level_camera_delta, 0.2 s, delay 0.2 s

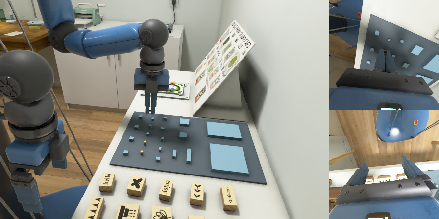R -215 357 304, -8 100 1, 6 0 100, 94. L -30 356 592, -3 100 1, 100 3 5, 6. Base. Camera 1226, 2 52 86, 100 -4 0

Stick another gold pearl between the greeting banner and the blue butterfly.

R500500500 L509494601500500503494 B500500500
